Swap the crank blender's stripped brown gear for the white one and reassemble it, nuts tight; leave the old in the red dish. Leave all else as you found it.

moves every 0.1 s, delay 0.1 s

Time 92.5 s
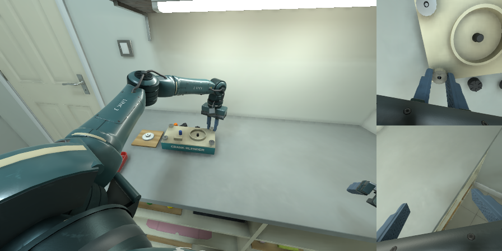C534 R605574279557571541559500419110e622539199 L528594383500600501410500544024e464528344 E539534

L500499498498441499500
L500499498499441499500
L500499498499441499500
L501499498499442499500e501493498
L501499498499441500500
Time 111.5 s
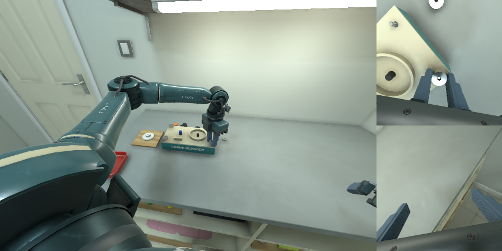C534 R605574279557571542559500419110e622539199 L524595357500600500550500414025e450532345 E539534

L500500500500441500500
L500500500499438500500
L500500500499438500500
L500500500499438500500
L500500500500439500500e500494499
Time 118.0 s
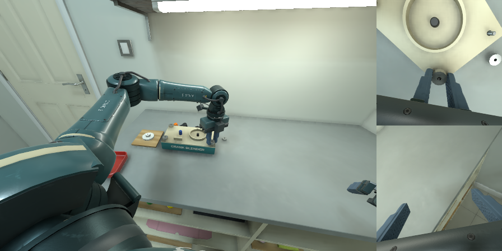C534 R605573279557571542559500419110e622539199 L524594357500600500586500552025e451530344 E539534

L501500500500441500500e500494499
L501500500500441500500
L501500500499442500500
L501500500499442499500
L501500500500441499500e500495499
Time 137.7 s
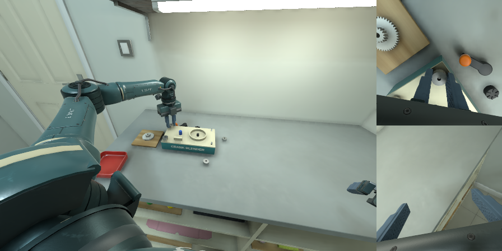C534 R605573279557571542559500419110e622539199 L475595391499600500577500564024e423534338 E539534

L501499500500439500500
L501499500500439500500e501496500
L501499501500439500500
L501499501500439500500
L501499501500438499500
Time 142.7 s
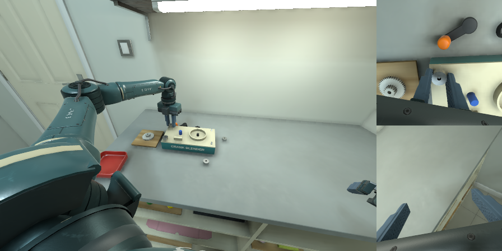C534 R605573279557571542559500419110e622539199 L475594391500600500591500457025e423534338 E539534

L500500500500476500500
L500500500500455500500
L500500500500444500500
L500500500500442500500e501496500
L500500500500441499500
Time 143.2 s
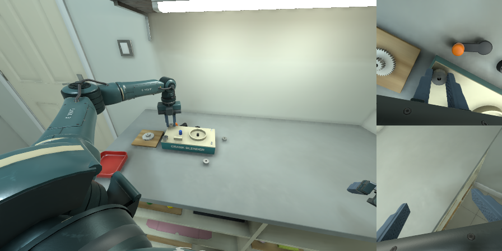C534 R605573279557571542559500419110e622539199 L475594391500600500598500521025e423534338 E539534

L500500500499442499500
L500500500499442499500
L501500500500442500500
L501500500500441500500
L501500501500442499500e500498500
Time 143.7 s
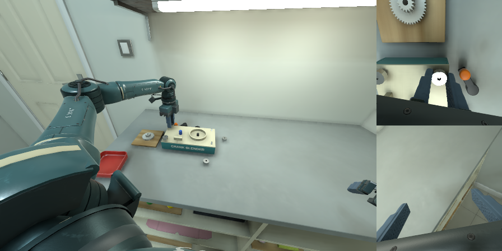C534 R605573279557571542559500419110e622539199 L475594391499600500529500596025e423533338 E539534

L501500501500441499500
L501500501500441500500
L501500501500442500500
L501500501500442499500e501495500
L501500501500441499500
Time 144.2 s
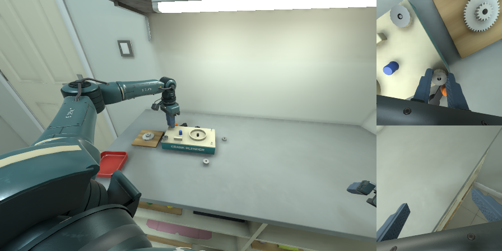C534 R605573279557571542559500419110e622539199 L475595391499600500438500579025e423534338 E539534

L501500501500441499500
L500500501500442499500
L500500501500441499500
L500499501500442499500
L500499501500442499500
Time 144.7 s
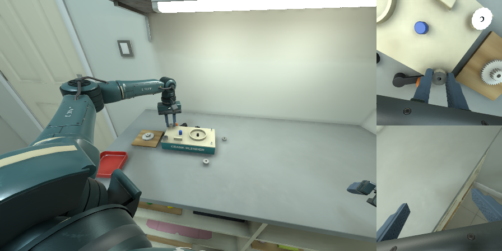C534 R605573279557571542559500419110e622539199 L475594391499600500404499473025e423532338 E539534

L500499501500441499500e501495500
L500499501500441499500
L500499501500441499500
L500499501500441500500
L500500501500442500500
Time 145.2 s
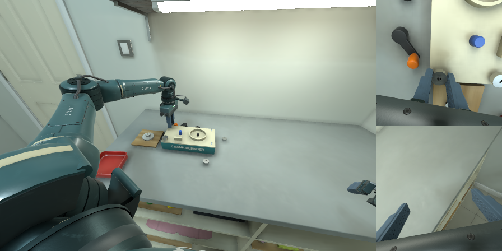C534 R605573279557571542559500419110e622539199 L475594391500600500478500403025e423531338 E539534

L500500500500446500500
L500499500500465500500
L500497500500487500500
hold
hold
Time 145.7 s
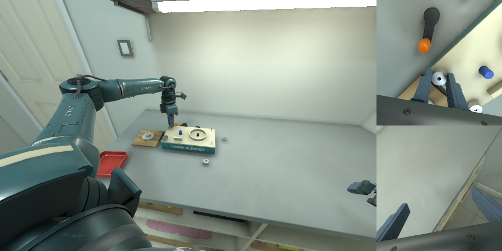C534 R605573279557571542559500419110e622539199 L475594391500600500539500408025e423531338 E539534

hold
L499489501500518500500
L498478502500538500500e500493499
L496477508500548500500e503492500
L493484514500551500500e507493502
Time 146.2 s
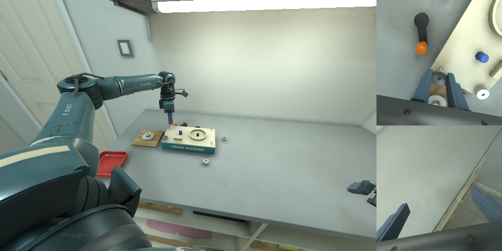C534 R605573279557571542559500419110e622539199 L475588392500600500505500400025e423530337 E539534

L489492521500552500500
L486497525501552500500
L485502525501552501500
L486504524501553500500
L489509520501552500500
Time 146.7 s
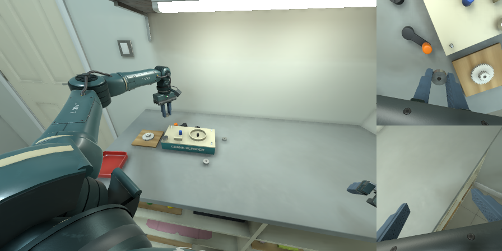C534 R605574279557571542559500419110e622539199 L468585404500600499422499438025e428529339 E539534

L492514516501552500500
L494520511501553500500
L496525507501552500500
L498529503501552500500
L500530501501551500500
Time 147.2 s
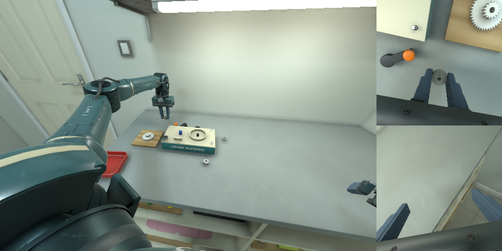C534 R605574279557571542559500419110e622539199 L465595410500600499404500527025e434534342 E539534

L500528500501545500500e502508502
L500524500501536500500
L500517500500521500500
L500510500500508500500
L500505500
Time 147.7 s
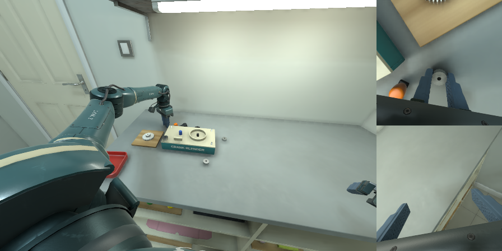C534 R605574279557571542559500419110e622539199 L465608410500600500438500578025e435539343 E539534

hold
hold
L500501500500500500511
L500500500
hold
L500497500500502500500
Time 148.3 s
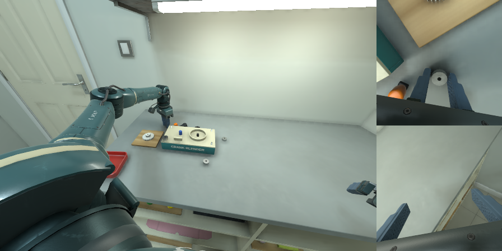C534 R605574279557571542559500419110e622539199 L465608410500600500439500579035e435540343 E539534

L500486500500516500500
L500473500500532500500
L500463499500544500500
L500460497500550500503
L501465492501552501500
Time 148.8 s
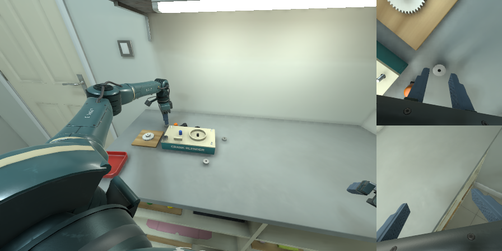C534 R605574279557571542559500419110e622539199 L465598410500600500475500597036e434536342 E539534

L502472486501553501500
L503482476500553500500
L504490468499552500500e473495487
L505496462500553500500e471498486
L506499459500553500500
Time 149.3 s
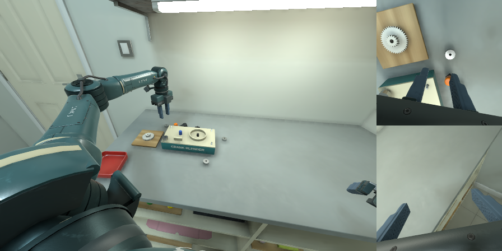C534 R605574279557571542559500419110e622539199 L466585400500600500565500576039e424532338 E539534

L506501458500552500500
L506501457500552501500
L507500457499553501500
L506500459499551500500
L505501463499546500500
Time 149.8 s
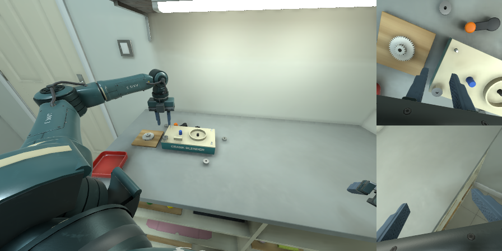C534 R605573279557571542559500419110e622539199 L469585379500600501600500490039e411535331 E539534

L504501469500538500500
L503500482500523500500
L501500494
hold
L500501500
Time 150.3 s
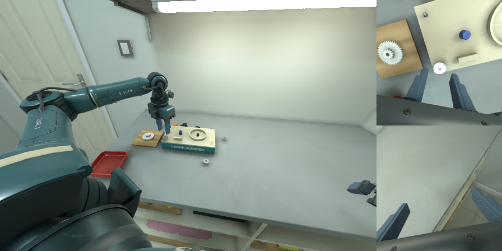C534 R605573279557571542559500419110e622539199 L471585366500600501579500439039e406537327 E539534

L500503500499500500500
L501513500499503500500
L501524500500505500500
L501526500
L500520500500501500500
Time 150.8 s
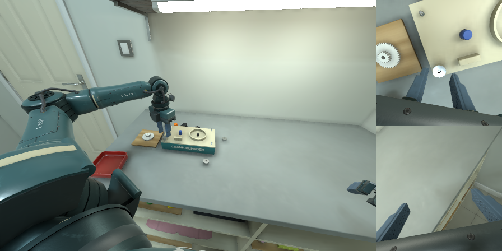C534 R605573279557571542559500419110e622539199 L471590366500600500577500437039e406538328 E539534

L500511500
L500504500
hold
L500500500500500500462
hold
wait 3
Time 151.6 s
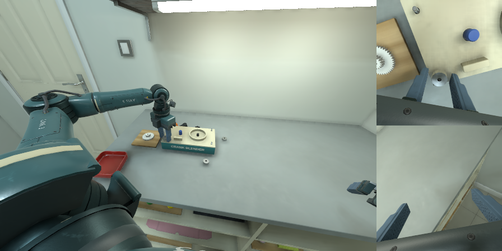C534 R605573279557571542559500419110e622539199 L471596366500600500577500436039e406539328 E539534

hold
hold
hold
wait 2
L500500500500475500500
L500499500500450500500e500498499
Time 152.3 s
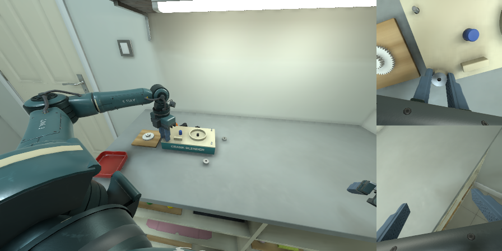C534 R605573279557571542559500419110e622539199 L471596366500600500577500436025e406539328 E539534

L500499500500440500500
L500499500499439500500
L500499500499439500500
L500499500500438500500
L500499500500438500500
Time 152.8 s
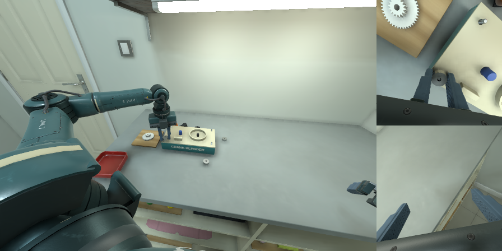C534 R605574279557571542559500419110e622539199 L471596366500600500595500532025e406539328 E539534

L500499500500438500500e501497500
L501499500500439500500
L501499500499438500500
L501499501499439500500
L501499501499439500500
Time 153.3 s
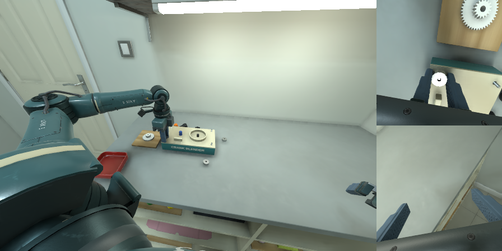C534 R605574279557571542559500419110e622539199 L471596366500600500512500599025e406539328 E539534

L501499501500438500500
L501499501500438500500
L501499501500438499500
L501499501500438499500
L500499501500439500500
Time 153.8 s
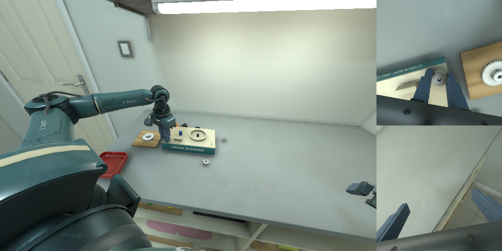C534 R605574279557571542559500419110e622539199 L471596365499600500423500563025e406540328 E539534

L500499501500438500500
L500499501500438499500
L500499501500438499500
L500499501500438500500
L500499501500442500510
